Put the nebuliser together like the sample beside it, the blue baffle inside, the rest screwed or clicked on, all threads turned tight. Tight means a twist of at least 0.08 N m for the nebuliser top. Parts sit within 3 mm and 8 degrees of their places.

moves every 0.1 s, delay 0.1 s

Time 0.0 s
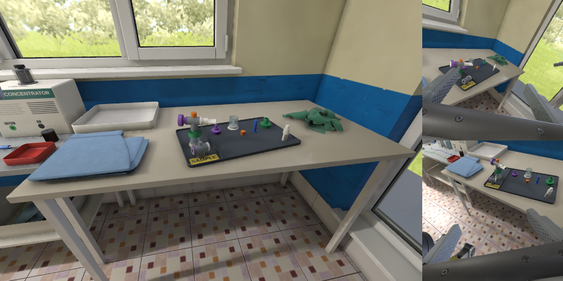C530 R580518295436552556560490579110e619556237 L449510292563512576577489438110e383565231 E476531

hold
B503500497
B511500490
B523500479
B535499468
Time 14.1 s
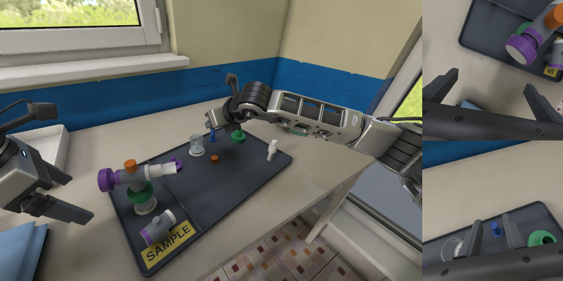C536 R500573373461565566586500551034e588549310 L437570300523594525574500433110e373536238 E485536

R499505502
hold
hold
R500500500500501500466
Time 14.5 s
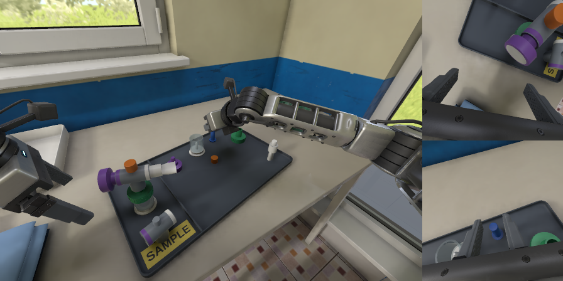C536 R499575374461564566586500551034e587550310 L437570300523594525574500433110e374536238 E485536

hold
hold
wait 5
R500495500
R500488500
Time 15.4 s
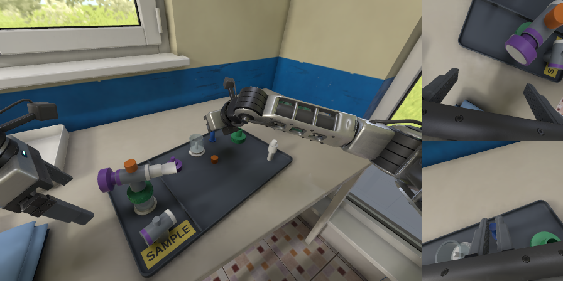C536 R499575374462564566587500550012e586550310 L437570300523594525574500433110e373536238 E485536

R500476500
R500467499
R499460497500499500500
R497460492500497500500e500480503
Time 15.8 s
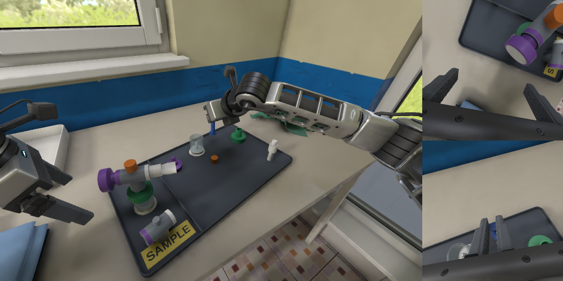C536 R499566374462564566587500550012e586547311 L437570300523594525574500433110e373536238 E485536

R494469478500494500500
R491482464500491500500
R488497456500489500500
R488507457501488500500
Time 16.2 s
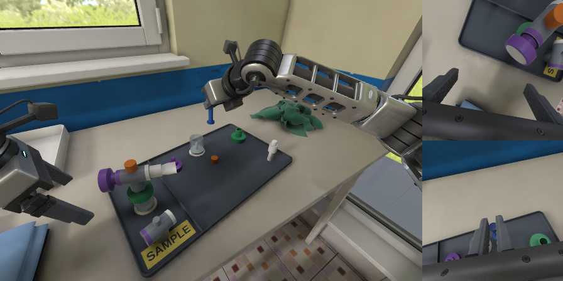C536 R497553364456564563582500557012e587541311 L437570300523594525574500433110e373536238 E485536

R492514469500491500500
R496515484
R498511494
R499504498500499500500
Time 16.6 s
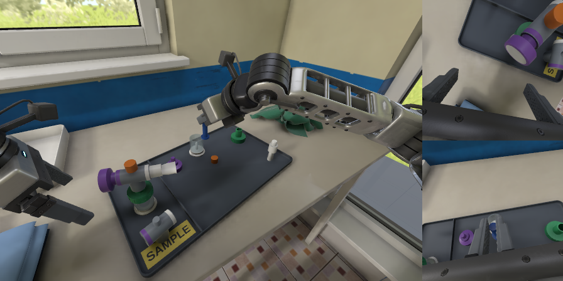C536 R493558351449564557575500567012e590543309 L437570300523594525574500433110e373536238 E485536

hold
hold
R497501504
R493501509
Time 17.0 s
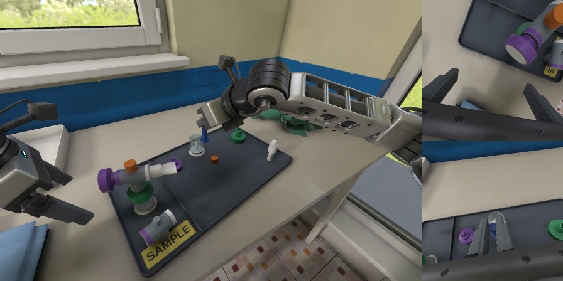C536 R493559350448564557574500567012e590544309 L437570300523594525574500433110e373536238 E485536

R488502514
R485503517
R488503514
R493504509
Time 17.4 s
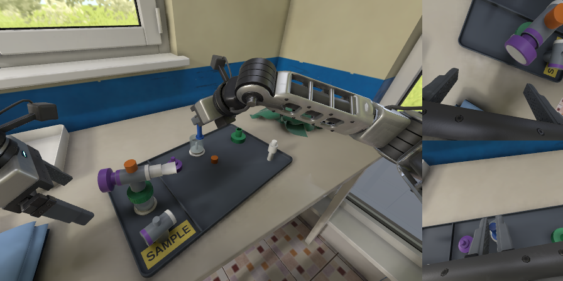C536 R489560356448564557574500567012e585544312 L437570300523594525574500433110e373536238 E485536

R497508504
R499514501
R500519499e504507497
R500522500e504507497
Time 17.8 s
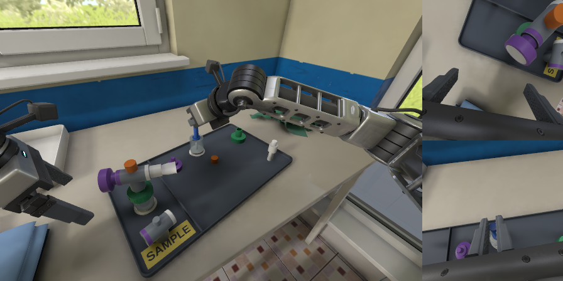C536 R487563358448564557574500567012e583546312 L437570300523594525574500433110e374536238 E485536

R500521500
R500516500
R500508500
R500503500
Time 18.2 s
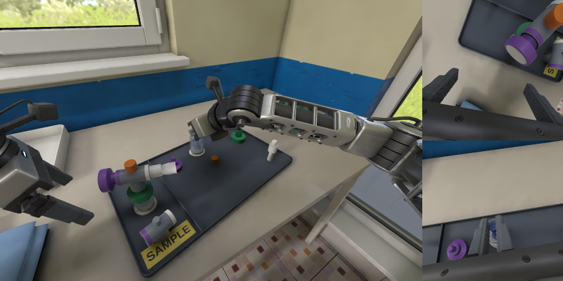C536 R487572358448564557574500567012e584549311 L437570300523594525574500433110e373537238 E485536

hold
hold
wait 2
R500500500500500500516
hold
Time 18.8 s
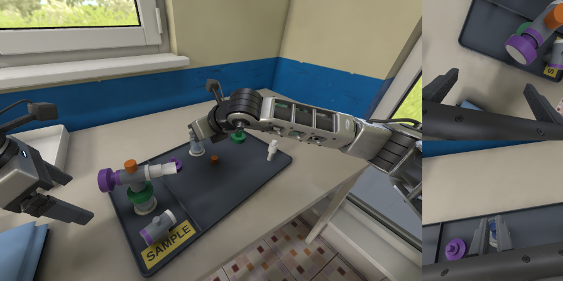C536 R487572358448564557574500567012e584550311 L437570300523594525574500433110e373536238 E485536

hold
hold
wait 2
R501499499
R503496496
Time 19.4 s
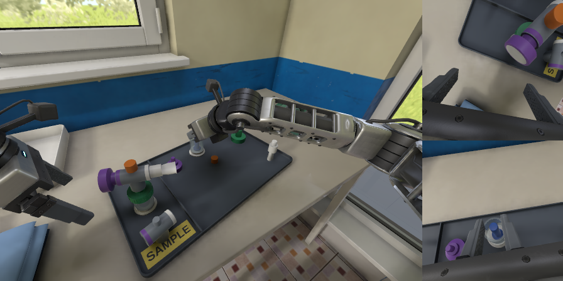C536 R487572358448564557574500567028e584550311 L437570300523594525574500433110e373536238 E485536

R507491493500500500514
R513488492500498496500
R518488493500494491500
R522494502500487483500
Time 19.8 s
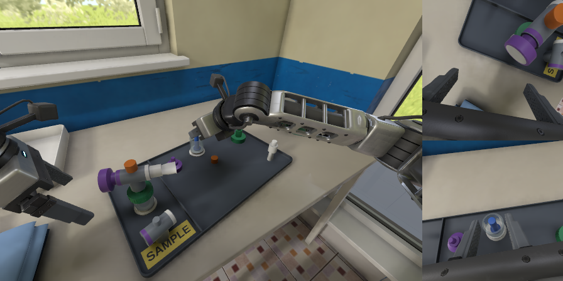C536 R491568355450566556572497569042e587548310 L437570300523594525574500433110e373536238 E485536

R524500511500481475500
R525503516498476472500
R526503517496473472500
R527503517495472473500
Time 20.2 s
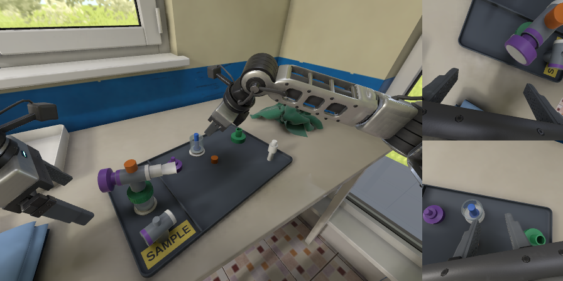C536 R501568360462583541544477587042e588540311 L437570300523594525574500433110e374537238 E485536

R526502516495470475500
R526502516493469477500
R527502517491468478500
R527503517490468481500
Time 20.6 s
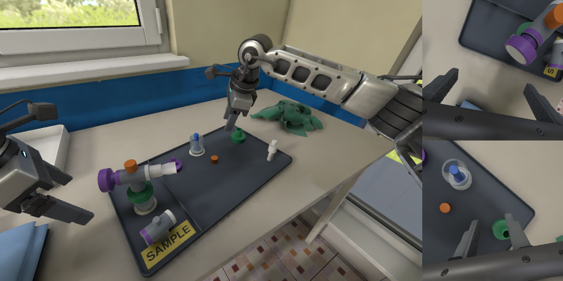C536 R513569367481596519493479598042e581534314 L437570300523594525574500433110e373536238 E485536

R525505515490471484500
R519507511492478488500
R512508507494486493500
R506505504497493497500
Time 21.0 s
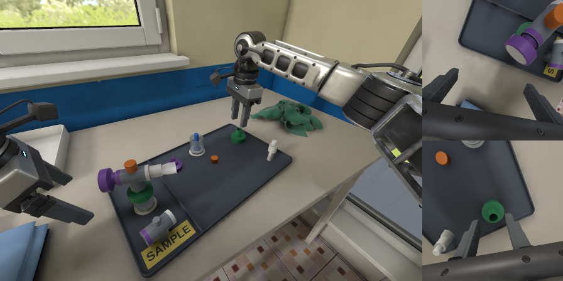C536 R522571373498600501455498589042e570530318 L437570300523594525574500433110e374536238 E485536

hold
hold
hold
R500505500501500499500
R500510500
